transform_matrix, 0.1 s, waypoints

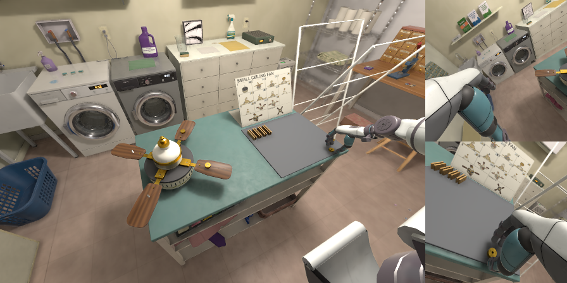R 395 -873 50, 0 -1 -100, 99 -17 0, 36, tips 21 30 153, 33 86 155, 9 86 155. L 454 477 558, 0 0 -100, -100 0 0, 119, tips 21 14 152, 30 -130 154, 6 -130 154. Base. Head -25 46. Camera 148 -34 688, 63 -29 -72, -42 -91 0
right matrix: 0.171 0.985 0.001 0.395 0.985 -0.171 -0.006 -0.873 -0.006 0.002 -1.000 0.050; gripper: 0.036; thumb: 0.021 0.030 0.153; index: 0.033 0.086 0.155; middle: 0.009 0.086 0.155
left matrix: -0.001 -1.000 0.003 0.454 -1.000 0.001 0.001 0.477 -0.001 -0.003 -1.000 0.558; gripper: 0.119; thumb: 0.021 0.014 0.152; index: 0.030 -0.130 0.154; middle: 0.006 -0.130 0.154
base: 0.000 0.000 0.000
head: -0.437 0.804

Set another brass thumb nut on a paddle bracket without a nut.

right matrix: 0.170 0.985 0.004 0.397 0.985 -0.170 -0.007 -0.875 -0.006 0.005 -1.000 0.044; thumb: 0.021 0.029 0.153; index: 0.034 0.086 0.155
left matrix: 0.000 -1.000 0.001 0.454 -1.000 0.000 0.000 0.477 0.000 -0.001 -1.000 0.558
base: 0.000 -0.001 0.001
head: -0.425 0.802
